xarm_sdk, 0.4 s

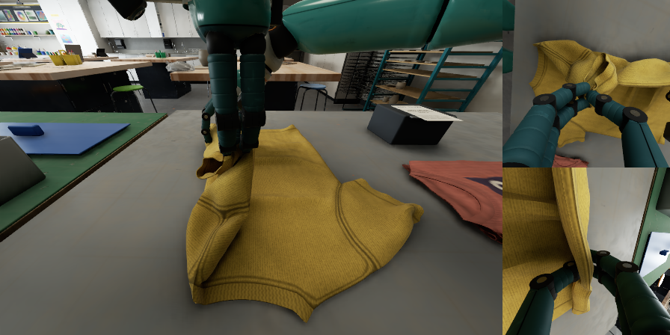R 551 91 37, -8 61 -79, -13 78 61, 0, tips 0 -6 146, 12 4 147, -12 6 147. L 366 18 113, 0 0 -100, 97 25 0, 0, tips 0 8 144, 12 -3 146, -12 -1 146. Base. Head 0 35. Camera 193 0 198, 82 0 -57, 0 -100 0
right.set_servo_cartesian([550.7, 90.5, 36.6, 142.2, 0.8, -171.4])
right.set_gripper_position(0)
right.move_thumb(0.0, -6.4, 145.8)
right.move_index(11.5, 3.9, 147.2)
right.move_middle(-11.5, 5.7, 147.0)
left.set_servo_cartesian([366.1, 18.2, 113.2, -179.9, -0.2, 104.4])
left.set_gripper_position(0)
left.move_thumb(0.0, 8.4, 144.0)
left.move_index(11.5, -3.1, 146.0)
left.move_middle(-11.5, -1.5, 146.5)
base.move(0.0, 0.0, 0.0)
head.move(0.0, 35.0)

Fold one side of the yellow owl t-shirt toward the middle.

right.set_servo_cartesian([551.2, 82.1, 36.0, 135.6, 0.0, -172.8])
right.move_thumb(0.0, 22.6, 127.8)
right.move_index(11.5, -19.8, 133.7)
right.move_middle(-11.5, -17.1, 134.0)
left.set_servo_cartesian([364.5, 6.9, 101.5, -180.0, -0.2, 109.1])
left.move_thumb(0.0, -16.5, 129.4)
left.move_index(11.5, 17.1, 134.0)
left.move_middle(-11.5, 20.1, 133.3)
base.move(0.0, -0.1, 0.0)
